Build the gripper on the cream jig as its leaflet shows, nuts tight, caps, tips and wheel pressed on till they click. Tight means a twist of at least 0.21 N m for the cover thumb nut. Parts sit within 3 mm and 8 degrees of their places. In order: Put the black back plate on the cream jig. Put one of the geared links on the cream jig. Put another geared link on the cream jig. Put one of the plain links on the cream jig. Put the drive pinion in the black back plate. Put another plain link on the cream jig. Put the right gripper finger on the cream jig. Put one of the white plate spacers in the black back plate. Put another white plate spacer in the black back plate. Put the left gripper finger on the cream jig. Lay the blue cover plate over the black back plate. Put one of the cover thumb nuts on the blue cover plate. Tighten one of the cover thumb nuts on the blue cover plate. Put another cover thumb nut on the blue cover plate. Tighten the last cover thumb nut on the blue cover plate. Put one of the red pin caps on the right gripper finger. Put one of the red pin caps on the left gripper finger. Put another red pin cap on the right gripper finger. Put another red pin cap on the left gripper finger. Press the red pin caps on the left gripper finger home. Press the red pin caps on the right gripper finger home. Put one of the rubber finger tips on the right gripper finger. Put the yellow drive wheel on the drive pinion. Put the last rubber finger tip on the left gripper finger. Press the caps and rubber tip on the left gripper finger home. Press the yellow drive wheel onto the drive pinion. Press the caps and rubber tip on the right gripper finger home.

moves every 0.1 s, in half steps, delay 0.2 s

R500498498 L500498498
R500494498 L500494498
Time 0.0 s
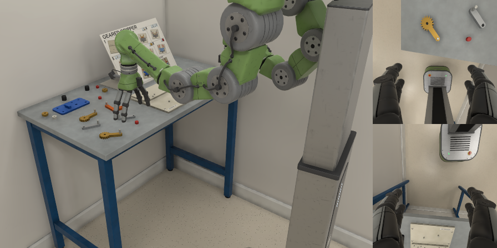C529 R546659620500600500450500414126t518426647i518574647m482574647r482426647e591622563 L452659571500600500550500586126t518574647i518426647m482426647r482574647e504612516

R502482499e500482502 L502482499e500482500
R502470499e500472500 L502470499e500470500
R502468499e500470502 L502468499e500468500
R501482496e500484502 L503482497e500480500
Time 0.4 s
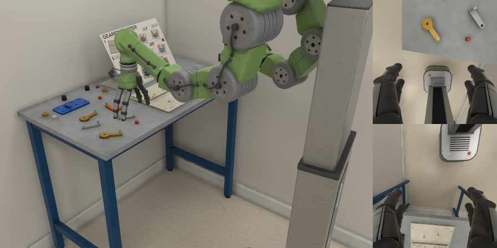C529 R546657620500600500450500414126t518426647i518574647m482574647r482426647e591621563 L451657571500600500550500586126t518574647i518426647m482426647r482574647e504611516

Le499492498
hold
hold
hold
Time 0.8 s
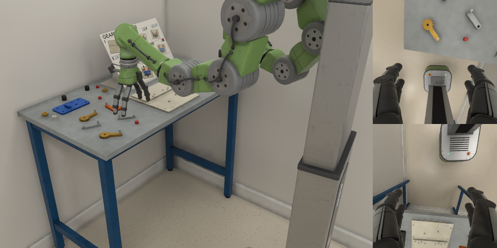C529 R546654620500600500450500414126t518426647i518574647m482574647r482426647e591617563 L452654571500600500550500586126t518574647i518426647m482426647r482574647e504606516

R500518498500496500500t500502500i500499500m500499500r500501500 L501522494500498500500t500498500i500502500m500502500r500498500
R493540496500490500500t500507500i500493500m500493500r500507500e502514499 L502546482500492500500t500493500i500507500m500507500r500493500
R463556491500480500500t500512500i500488500m500488500r500512500 L503560445500484500500t500488500i500512500m500512500r500488500
R429558487500468500500t500511500i500489500m500489500r500511500 L504556406502478500500t500489500i500511500m500511500r500489500
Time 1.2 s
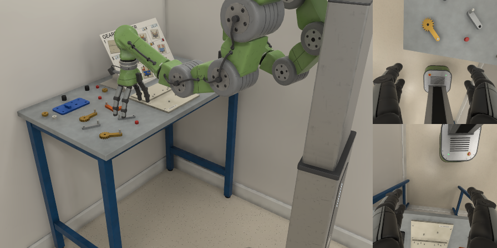C529 R546656620500600500451500413126t518428647i518573647m482573647r482427647e591618563 L452657570500600500549500587126t518572647i518428647m482428647r482572647e504607516

R399540482501458502500t500508499i500490499m500490499r500510499 L506538374502474500500t500492500i500511500m500511500r500489500
R380520477501452502500t500505500i500489500m500489500r500511500 L505518359500470500500t500494500i500511500m500511500r500489500
R370508475501448502500t500505500i500489500m500489500r500511500 L507506353498468500500t500495500i500511500m500511500r500489500
R368502476501446502500t500506500i500488500m500488500r500512500 L507502352498466500500t500495500i500511500m500511500r500489500
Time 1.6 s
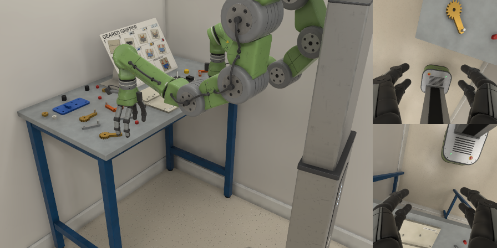C529 R530666618501600500473500404100t518441647i518558647m482558647r482442647e587622567 L452666551500600501535499594101t518559647i518442647m482442647r482558647e510616504

R370500477500448502500t500507500i500489500m500489500r500511500 L507502353498466500500t500493500i500511500m500511500r500489500
R372500477500450502500t500508500i500489500m500489500r500511500 L507502353498466500500t500492500i500511500m500511500r500489500
R375502480499452504500t500509500i500488500m500488500r500512500 L505502351496466499500t500491500i500511500m500511500r500488500
R385502481499458504500t500509500i500488500m500488500r500512500 L505502353496466499500t500491500i500512500m500512500r500488500
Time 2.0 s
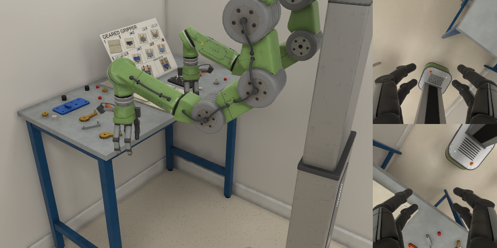C529 R503668613502600500510500401079t518449647i518544647m482544647r482456647e571621575 L453667520499600501511499599079t518551647i518456647m482456647r482544647e520621489

R414506483501470504500t500509500i500495500m500495500r500505500 L507502353498466500500t500491500i500512500m500512500r500488500
R445508489501480504500t500510500i500495500m500495500r500505500 L508502354498468500500t500491500i500505500m500505500r500495500
R475506494i500499500m500499500r500501500 L508502356498470500500t500488500i500505500m500505500r500495500
Rt500506499i500487497m500487497r500513497 L507502368496474499500t500498499i500503499m500503499r500497499
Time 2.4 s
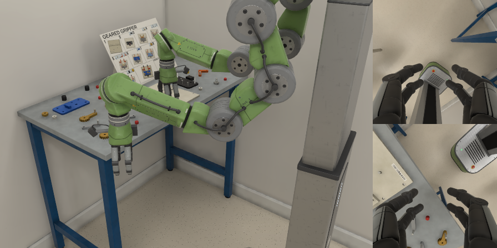C529 R482670610501600500535499406056t518461647i518533647m482533647r482467647e553616580 L453668490499600501487499599054t518540647i518470647m482470647r482530647e528622481

Rt500502500i500499500m500499500r500502500 L506508397496480499500t500493498i500514496m500514496r500486496
Rt500503499i500496499m500496499r500504499 L503512429498486500500t500497500i500501500m500501500r500499500
Rt500503500i500504501m500504501r500495501 L503510464498494500500t500496501
L501502488t500498500i500500501m500500501r500500501
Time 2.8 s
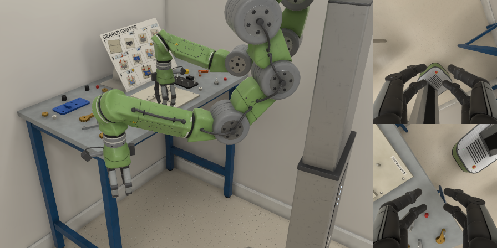C529 R480670610500600500538500407043t518467646i518527646m482527646r482474646e551616580 L454669466500600501471499596037t518531646i518478645m482478645r482522645e529622477

Lt500498500i500498500m500498500r500503500
Ri500502500m500502500 Li500498500m500498500r500502500
hold
hold
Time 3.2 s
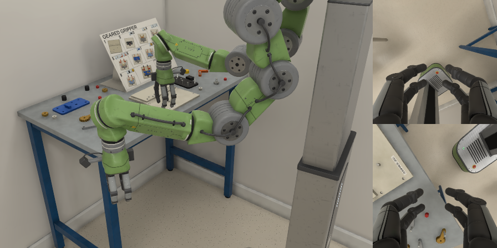C529 R480670610500600500538500407043t518470646i518529646m482529647r482470646e551616580 L454670463500600500469500595036t518528646i518475646m482475646r482525646e529622476

hold
R504498501 L502496499
hold
hold
hold
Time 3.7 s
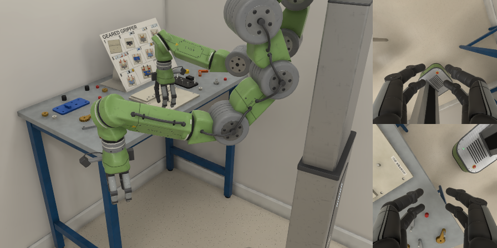C529 R480670610500600500538500407044t518470646i518530646m482530646r482470647e551616580 L454670463500600500469500595038t518527646i518473646m482473646r482526646e529622476

B502498498
B508494494
B516487488
B524479481
B532471474
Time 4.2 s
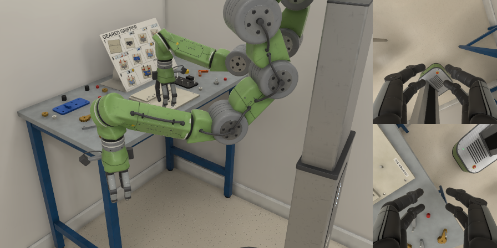C529 R480669612500600501537501407044t518470646i518530646m482530646r482470647e551616582 L453670466500600501470499595038t518527646i518473646m482473646r482526646e528622478

B539465468
B545461464
B548457461
B551455459
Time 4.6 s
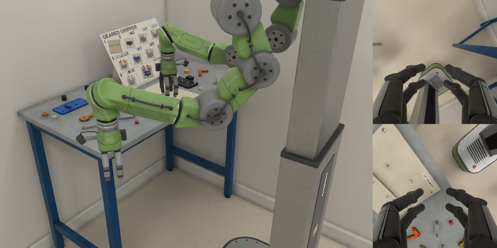C529 R483670639500600500530500404044t518470646i518530646m482530646r482470647e551616600 L444670495500600500478500598038t518527646i518473646m482473646r482526646e521622498

B552453457
B552453457
B551454458
L506498501 B548457461
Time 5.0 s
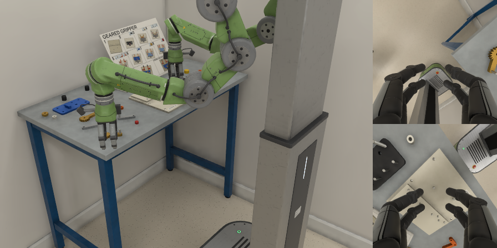C529 R490670677500600500518500402044t518470646i518530646m482530646r482470647e553616629 L435670538500600500490500599038t518527646i518473646m482473646r482526646e512622531

B544461464
B538466468
B531473474
B524479481
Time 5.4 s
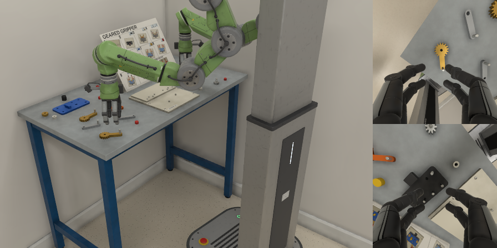C529 R502670711500600500507500400044t518470646i518530646m482530646r482470647e559616657 L432670580500600500501500600038t518527646i518473646m482473646r482526646e507622565

B516486488
R500496492 B507494494
hold
hold
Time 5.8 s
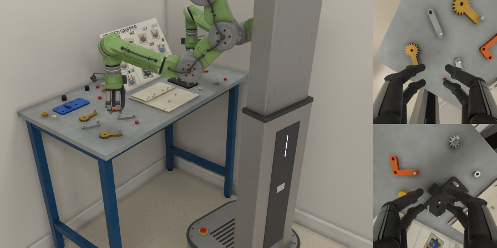C529 R509670726500600500502500400044t518470646i518530646m482530646r482470647e564616671 L432670599500600500506500600038t518527646i518473646m482473646r482526646e507622583

hold
hold
hold
hold
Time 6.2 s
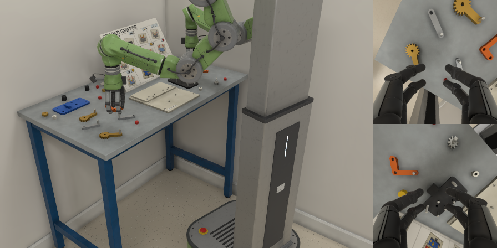C529 R508669725500600500502500400044t518470646i518530646m482530646r482470647e564616672 L432670597500600501506499600038t518527646i518473646m482473646r482526646e506622583

hold
hold
hold
hold
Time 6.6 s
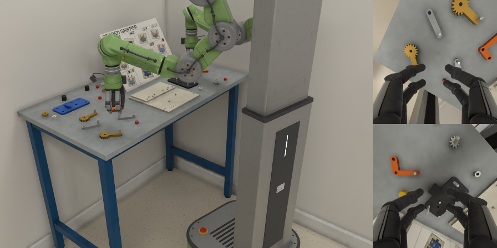C529 R508670726500600500502500400044t518470646i518530646m482530646r482470647e564616672 L432670598500600500506500600038t518527646i518473646m482473646r482526646e506622583

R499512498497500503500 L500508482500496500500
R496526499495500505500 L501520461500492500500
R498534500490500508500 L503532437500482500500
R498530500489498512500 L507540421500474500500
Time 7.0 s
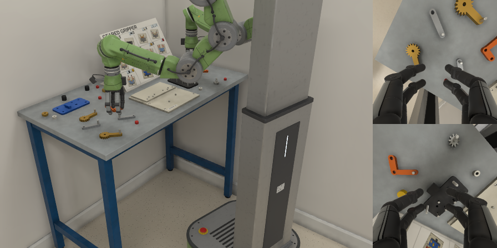C529 R508672725499600499502499400044t518470646i518530646m482530646r482470647e564616672 L431671596500600500504500600038t518527646i518473646m482473646r482526646e506622583

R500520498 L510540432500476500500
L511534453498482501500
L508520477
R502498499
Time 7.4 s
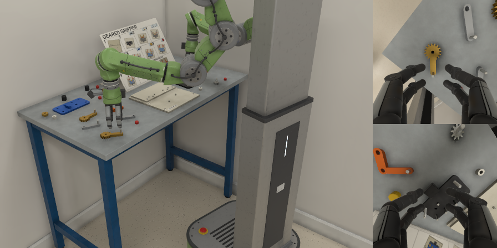C529 R507677725493600493503493400044t518470646i518530646m482530646r482470647e565617674 L432679582500600501488499599038t518527646i518473646m482473646r482526646e508625581

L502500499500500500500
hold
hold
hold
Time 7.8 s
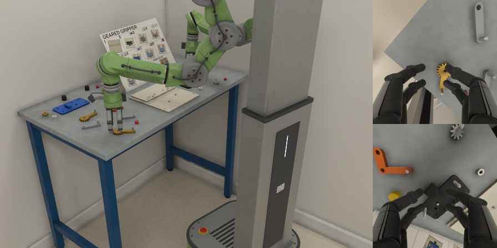C529 R507677725493600493503493400044t518470646i518530646m482530646r482470647e565618673 L433681580500600500486500599038t518527646i518473646m482473646r482526646e510626581

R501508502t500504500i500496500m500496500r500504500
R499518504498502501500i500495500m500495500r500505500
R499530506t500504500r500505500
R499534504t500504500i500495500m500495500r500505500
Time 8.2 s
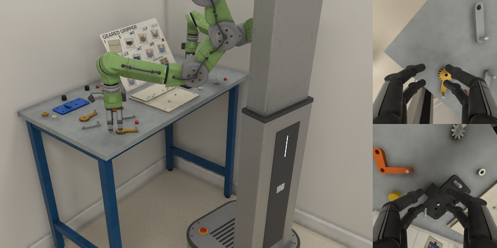C529 R507678725493600493503493400040t518472646i518528646m482528646r482472647e565618674 L433681580500600500486500599038t518527646i518473646m482473646r482526646e510626581

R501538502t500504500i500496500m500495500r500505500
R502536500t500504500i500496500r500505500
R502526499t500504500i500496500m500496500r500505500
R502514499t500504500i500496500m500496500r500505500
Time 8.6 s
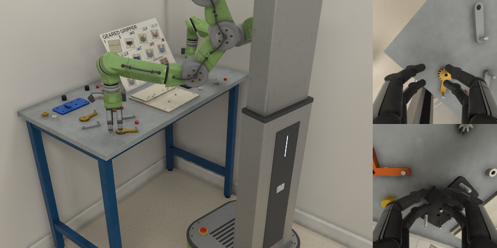C529 R506686726493599492502492400029t518478646i518523646m482522646r482478646e564618675 L433681580500600500486500599038t518527646i518473646m482473646r482526646e510626581

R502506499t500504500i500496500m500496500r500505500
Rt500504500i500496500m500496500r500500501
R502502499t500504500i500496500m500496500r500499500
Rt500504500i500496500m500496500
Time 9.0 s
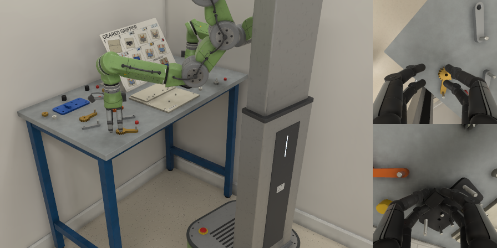C529 R506688726493599492502492400020t518483646i518518646m482519646r482482647e564619675 L433681580500600500486500599038t518527646i518473646m482473646r482526646e510626581

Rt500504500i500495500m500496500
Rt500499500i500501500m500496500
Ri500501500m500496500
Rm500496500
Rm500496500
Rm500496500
